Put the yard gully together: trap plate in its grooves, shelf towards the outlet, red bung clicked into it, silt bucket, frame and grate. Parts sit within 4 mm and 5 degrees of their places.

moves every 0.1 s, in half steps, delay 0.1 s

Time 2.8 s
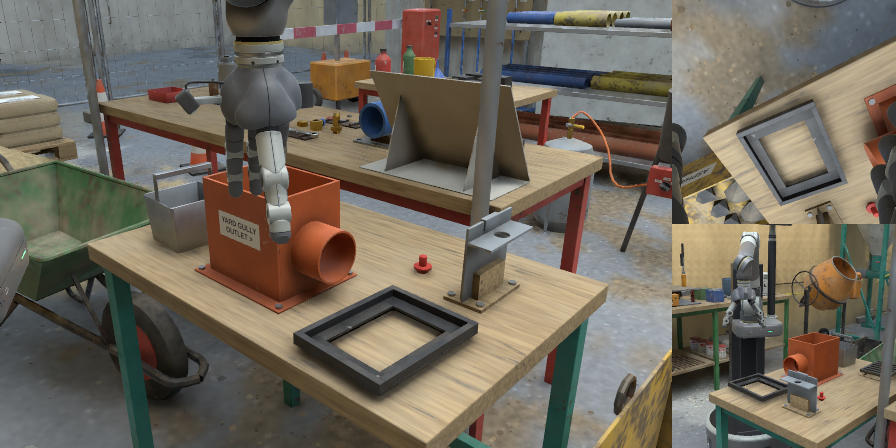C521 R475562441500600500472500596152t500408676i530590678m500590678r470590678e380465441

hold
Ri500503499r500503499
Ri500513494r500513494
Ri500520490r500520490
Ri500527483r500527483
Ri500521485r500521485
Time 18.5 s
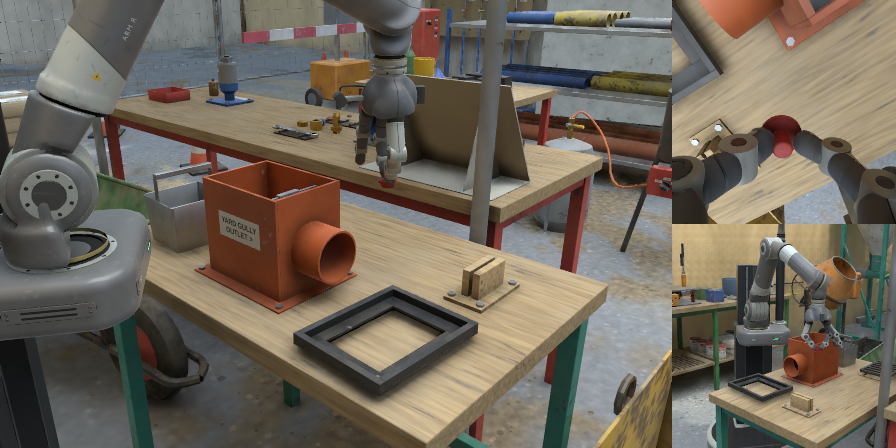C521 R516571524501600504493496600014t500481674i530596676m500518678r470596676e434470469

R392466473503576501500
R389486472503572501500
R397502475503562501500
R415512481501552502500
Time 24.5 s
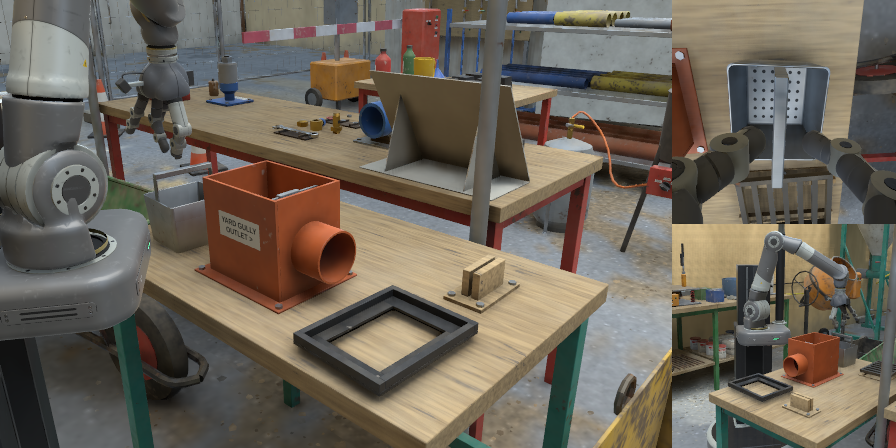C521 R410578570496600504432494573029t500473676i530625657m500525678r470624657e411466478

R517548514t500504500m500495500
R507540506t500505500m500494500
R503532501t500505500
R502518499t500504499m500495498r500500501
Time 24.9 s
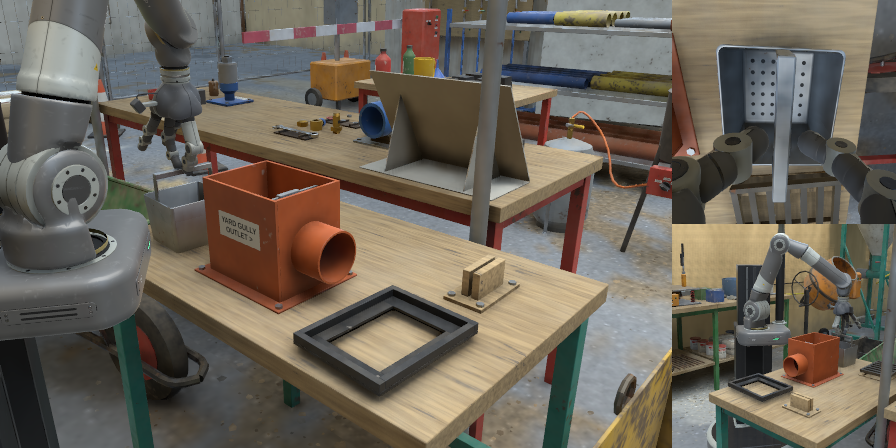C521 R412587572496600504432494573020t500477676i530625657m500520678r470624657e415468484

Rt500510497i500497503m500485495r500495504
Rt500501500i500500499m500500501r500499500
Ri500501499m500503502r500502498
Ri500502498m500505501r500505496
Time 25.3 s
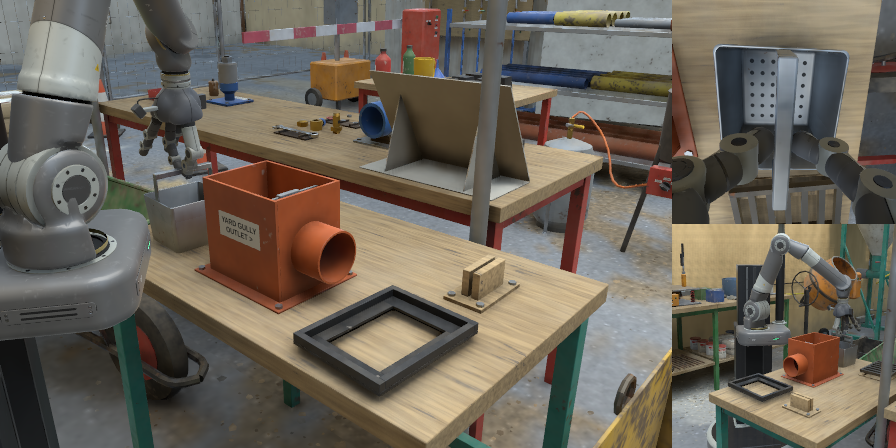C521 R412588572496600505432494573013t500480675i530623658m500516678r470619662e415468484

Rt500498501m500496500r500505495
hold
Rt500499500r500502498
Rt500501499m500498499
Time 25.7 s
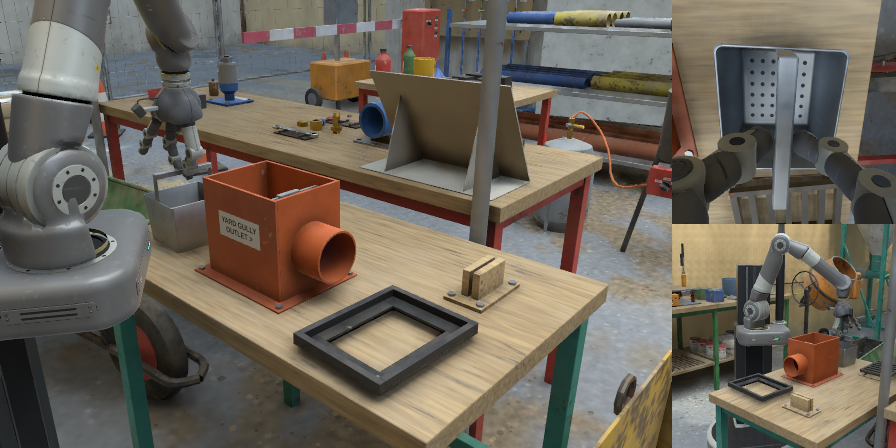C521 R412588572496600505432494573014t500478676i530625657m500515679r470624657e415468484

Rt500510497i500497503m500486494r500497503
Rt500518493i500493506m500474487r500493506
Rt500523490i500493506m500466481r500493506
Rt500521490i500492506r500492506
R500494500t500521490i500492506m500466481r500492506
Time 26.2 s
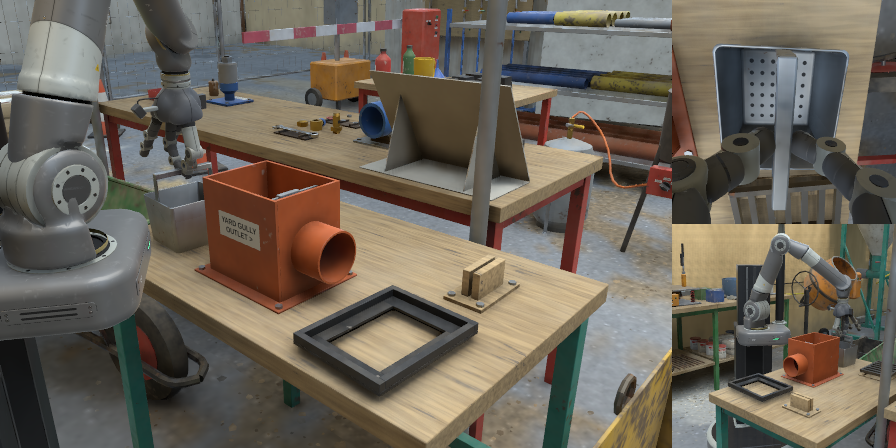C521 R412588572496600505432494573007t500482675i530618662m500513677r470618662e415468484

R500474500i500492506r500492506
R500444500i500492505r500492505
R503410497i500492505r500492505
R506384493498498501500i500492505r500492505
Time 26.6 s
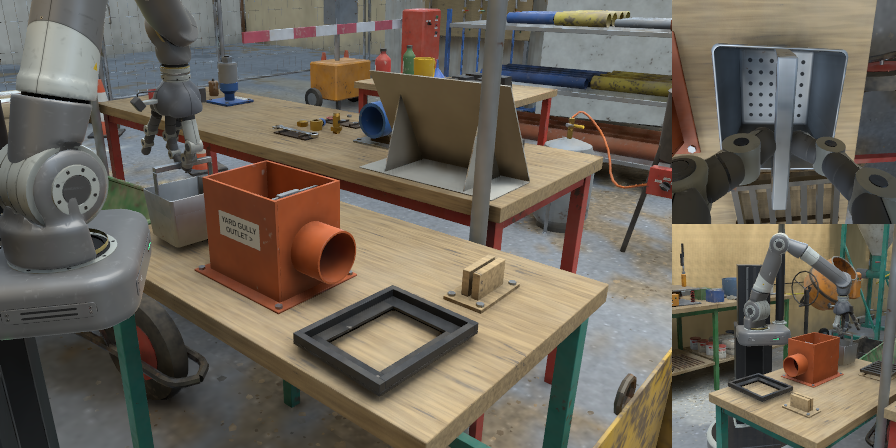C521 R412582572496600505432494573007t500482675i530610669m500513677r470610669e413467481

R511370491i500492504r500492505
R516368486500498500500
R522370481500498500500
R532376473498498501500i500495502r500499500
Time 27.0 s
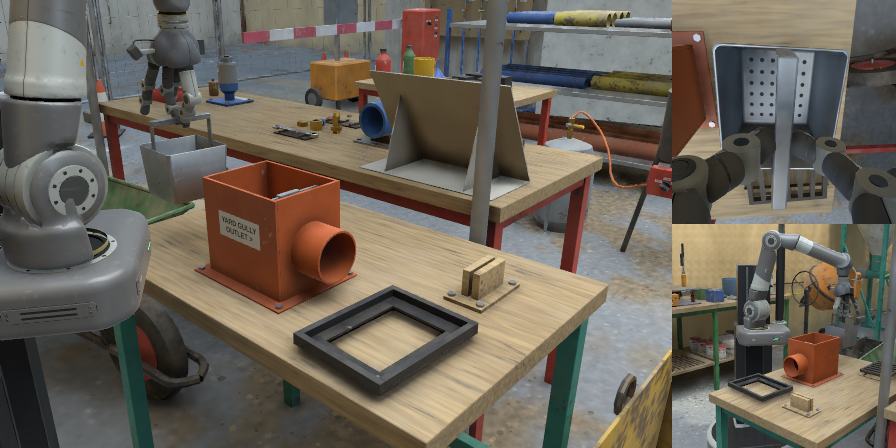C521 R415552569496600505431493572007t500482675i530599674m500513677r470600675e406463468

R550390460497498499500
R570408445497496499500
R587438429r500497501
R596466420498498501500
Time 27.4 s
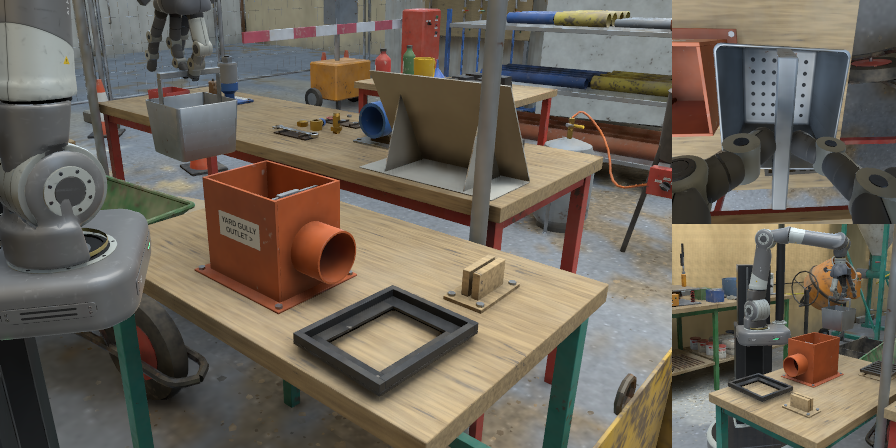C521 R425532562496600505429494571007t500482675i530595676m500513677r470599675e403462462

R602488418498498501500
R601502416497496499500r500498501
R593512424
R578518435499498498500
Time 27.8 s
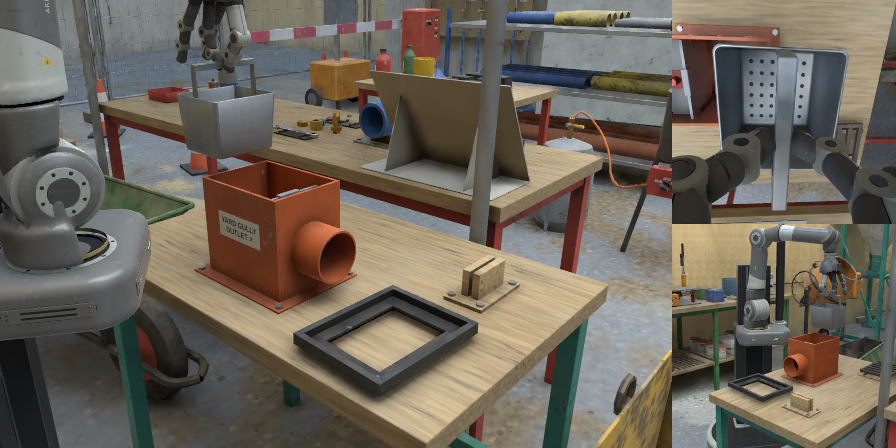C521 R449529542495600505428493569007t500482675i530595676m500513677r470596676e399461455

R558518453
R538514468
R519508483
hold
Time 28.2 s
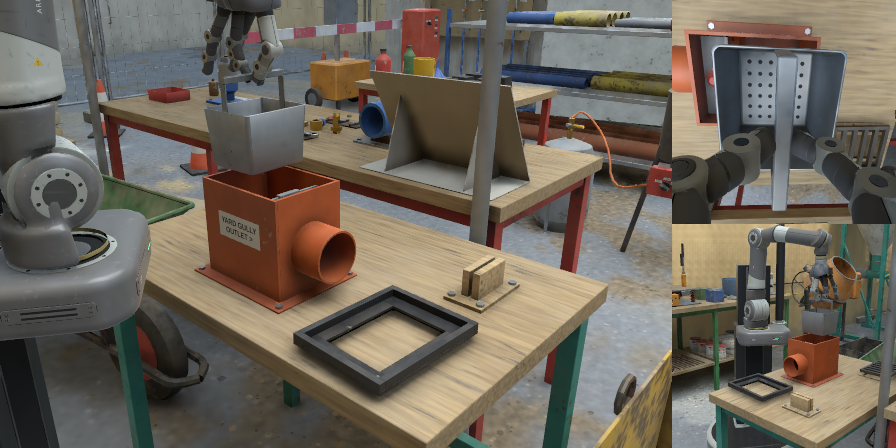C521 R460533533495600505427493568007t500482675i530595676m500513677r470595676e399461455

hold
hold
R498516501
R498540501501500497500
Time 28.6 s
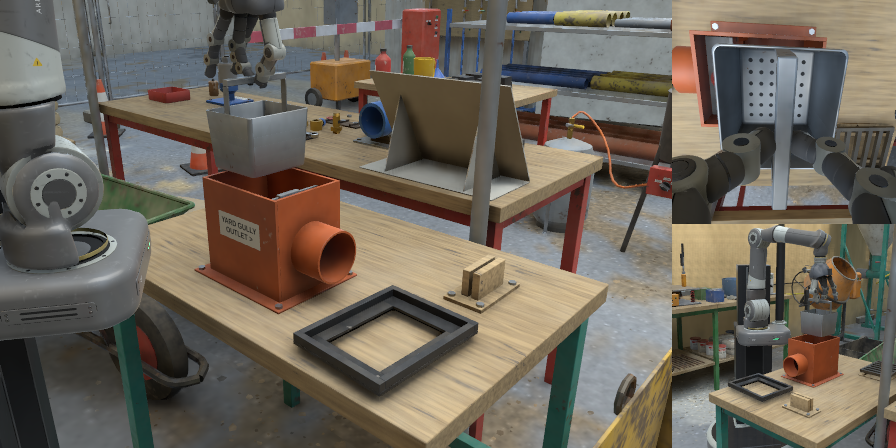C521 R461533533496600504427494568007t500482675i530595676m500513677r470595676e399461455

R498562501
R499574498
R499588498
R500598500
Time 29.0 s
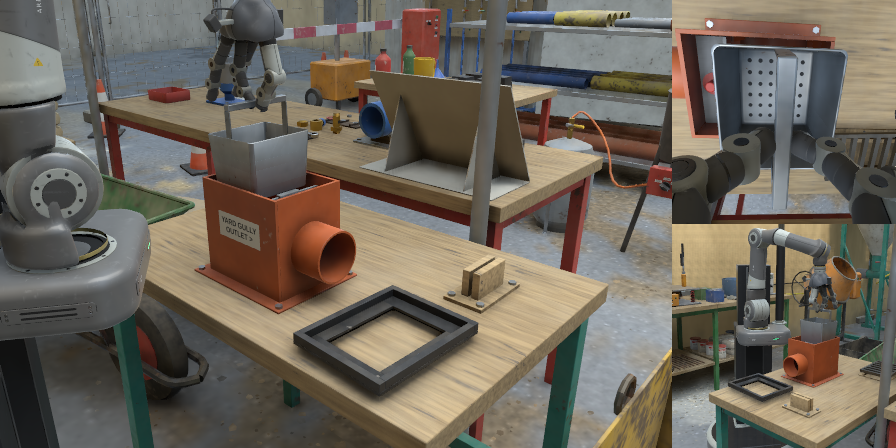C521 R460549533497600505427494568007t500482675i530595676m500513677r470595676e400461456

R500600500
R499598498
R499594498
R499586498
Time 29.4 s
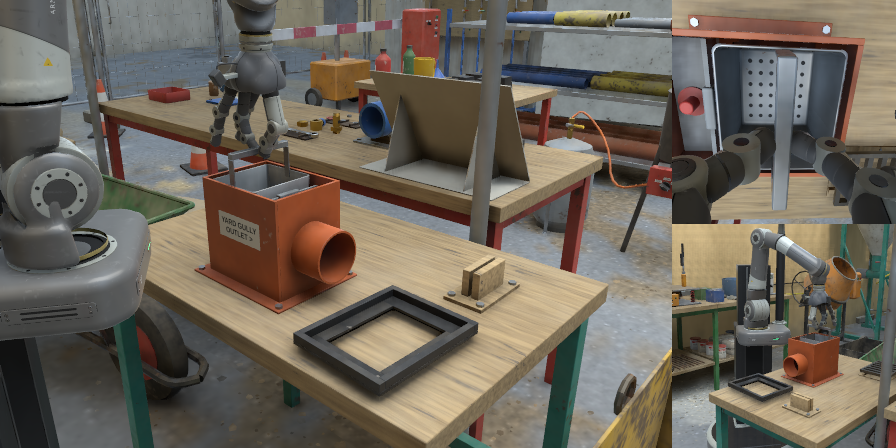C521 R460569533497600504427494568007t500482675i530595676m500513677r470595676e405462459

R499566498
R500542500
R500518500
hold
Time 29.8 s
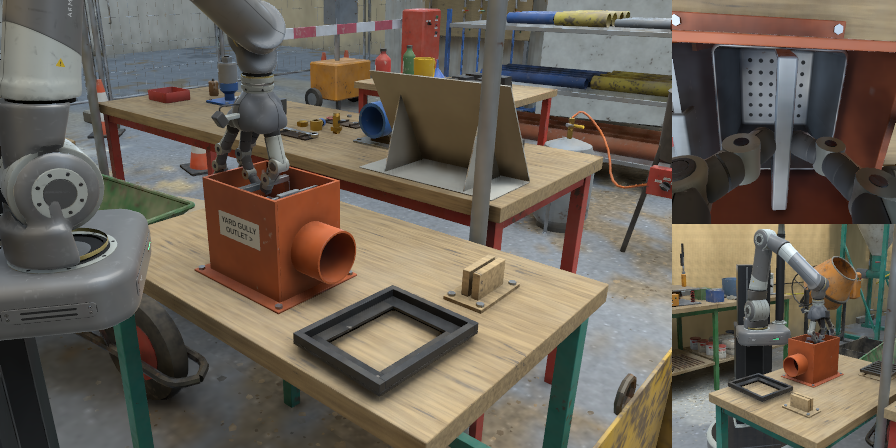C521 R460585533497600505427494568007t500482675i530595676m500513677r470595676e411463464

R499500498
hold
R499502498t500516493m500474487
Rt500506498m500491497
R499500498t500499500m500501500
Rt500498500m500502500
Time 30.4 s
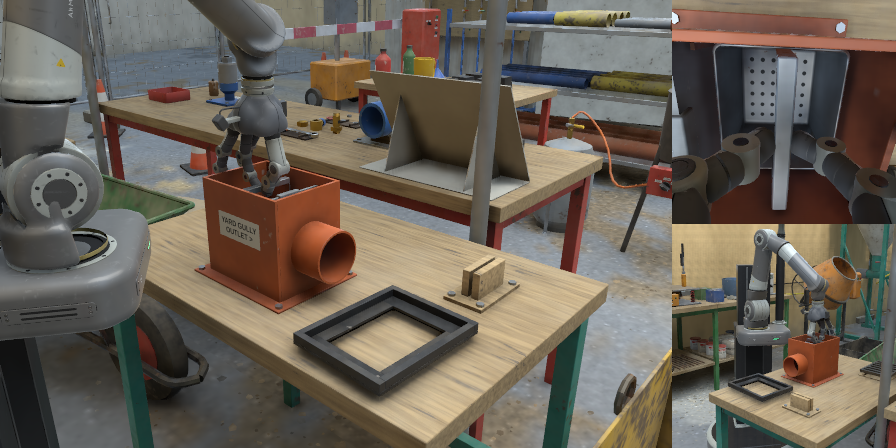C521 R460585533497600505427494568009t500482675i530595676m500514678r470595676e411463464

R498500501t500497500m500503500
Rt500496500m500503500
R500500500t500491500i500514493m500510500r500514492
Rt500491500i500520489r500517491
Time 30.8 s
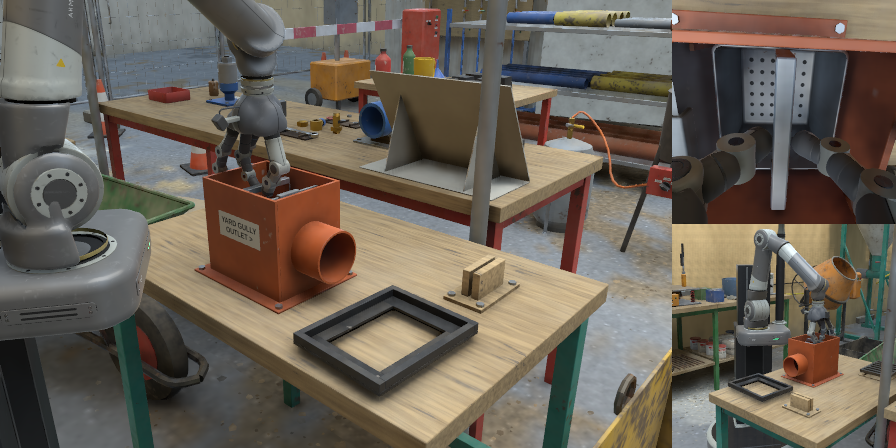C521 R460585533497600505427494568019t500476675i530598675m500519678r470598675e411463464

Rt500496500i500520488r500519488
R500496500i500515489r500516489
R500474500i500511491r500512490
R504452494r500508493
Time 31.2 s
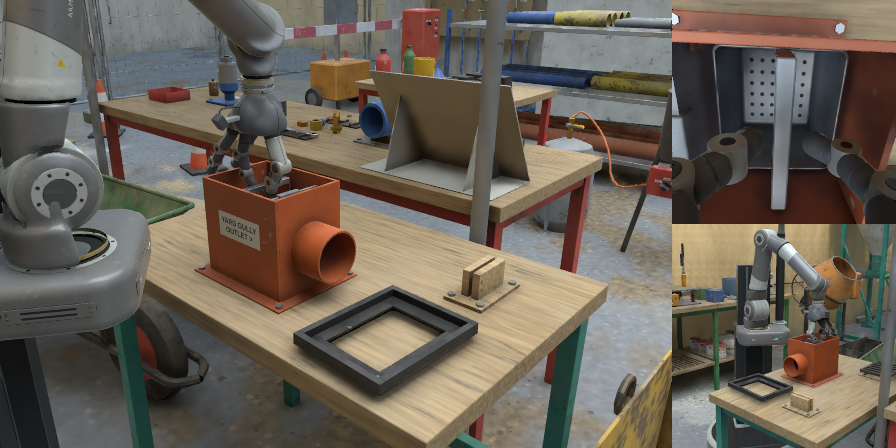C521 R460583533497600505427494568030t500472675i530620661m500526678r470620661e410463463

R519440470
R537442440i500502498r500503498
R554458415498502501500
R565476399
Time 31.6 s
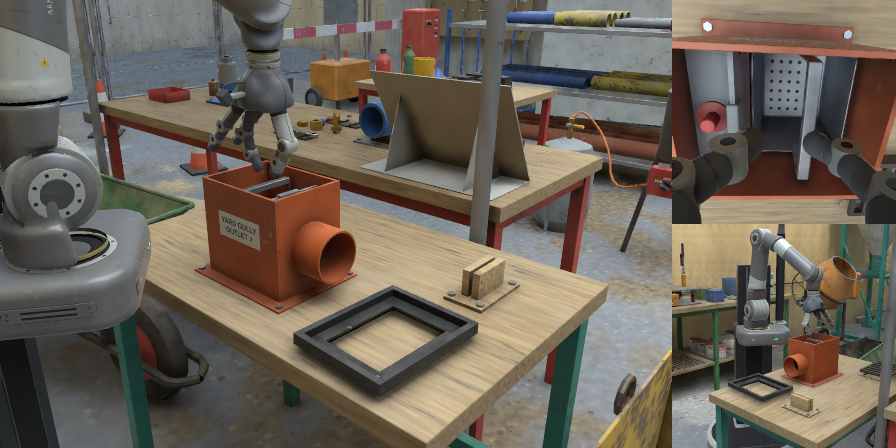C521 R466572524497600505427494568030t500472675i530624657m500526678r470625656e404462458

R570490392497502499500
R570496390
R569498389496502500500
R570500390495502498500
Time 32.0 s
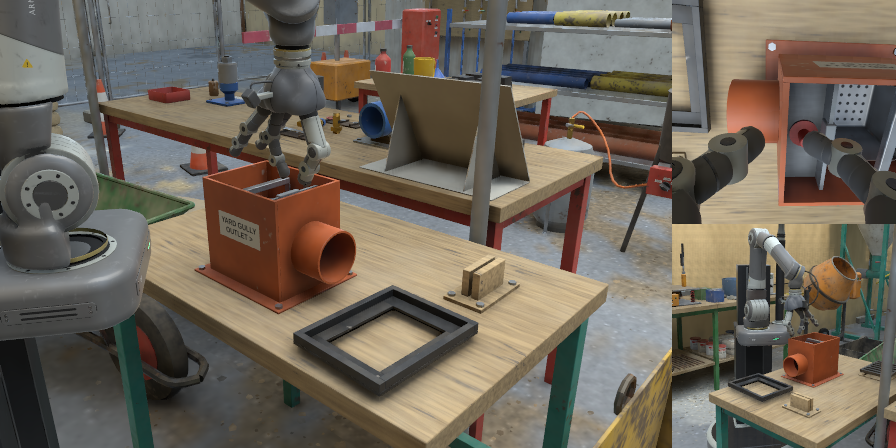C521 R481569500497600505428495569030t500472675i530624657m500526678r470625657e402461454

R570506392
R568514391497502497500
R566534397
R563554404495502498500
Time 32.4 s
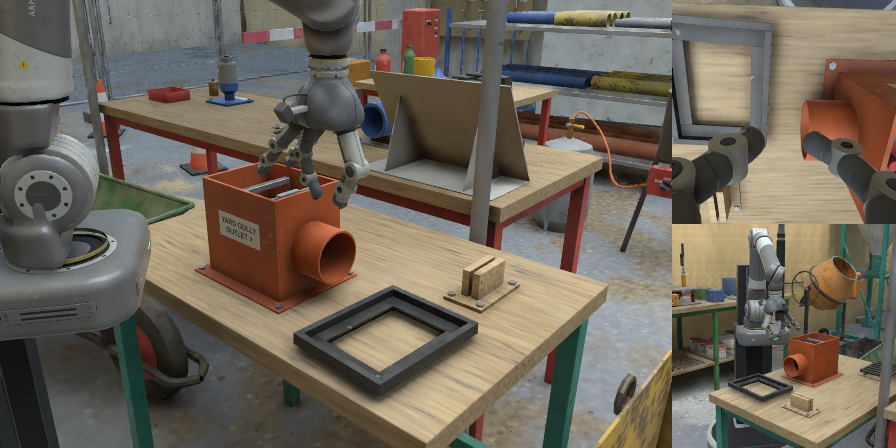C521 R498573474498600503429497570030t500472675i530624657m500526678r470625657e411462454

R551580418
R541596434497502497500
R531600451e572522514
R522592466498502496500e566522515
